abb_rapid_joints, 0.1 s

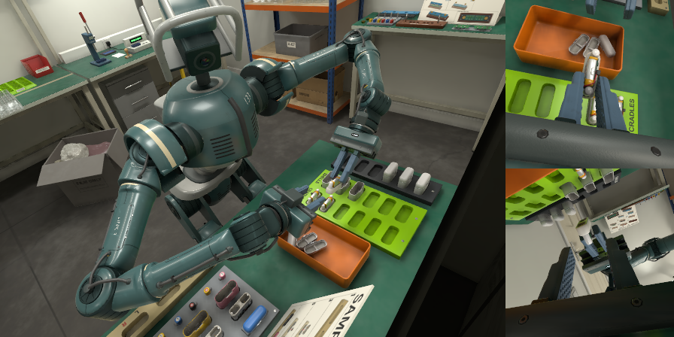R joints 59 55 -57 119 121 -46 -33, 393 -38 148, 1 94 -34, -98 8 19, 36. L joints 112 56 -113 117 -41 40 -55, 401 71 131, 1 -80 -61, -100 0 -1, 15. Torso joints 265. Base. Camera 667 -430 643, -59 50 -63, 73 67 -15
T_ROB_R: MoveAbsJ [59.2,54.6,-57.4,119.5,120.5,-45.9,-32.9], vmax, fine, tool0;
T_ROB_R: g_MoveTo 36.3;
T_ROB_L: MoveAbsJ [112.1,56.4,-113.1,117.4,-40.6,39.9,-54.9], vmax, fine, tool0;
T_ROB_L: g_MoveTo 14.8;
Set_torso [265.2];
Set_base [0.0,0.0,0.0];

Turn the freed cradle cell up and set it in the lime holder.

T_ROB_R: MoveAbsJ [63.4,55.8,-61.6,119.2,124.1,-44.4,-7.8], vmax, fine, tool0;
T_ROB_L: MoveAbsJ [114.5,51.2,-119.5,115.7,-47.4,39.6,-50.4], vmax, fine, tool0;
T_ROB_L: g_MoveTo 12.2;
Set_torso [266.6];
Set_base [-0.1,0.1,0.0];
